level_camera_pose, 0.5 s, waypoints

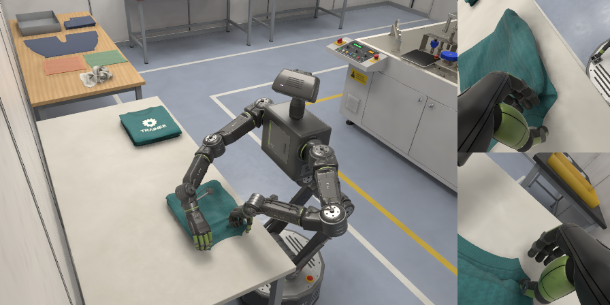R -74 1239 1102, 5 99 -12, 52 -13 -84, 35, tips 15 22 124, 21 72 125, 4 72 125, -13 72 122, -28 74 109. L 89 1236 1191, 4 100 -9, 53 -9 -85, 34, tips 15 -22 124, 21 -71 125, 4 -71 125, -13 -72 121, -28 -74 109. Base. Camera 1274, 1 58 81, 100 -2 0
R481810526505599488552487416035t500500500i500500500m500500500r500500500l500500500 L522809548504600491553491415034t500500500i500500500m500500500r500500500l500500500 B500500500

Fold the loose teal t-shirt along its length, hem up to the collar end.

R482807524509598480551479417034t500499500i500501500m500501500 L523807546506599487552486416034
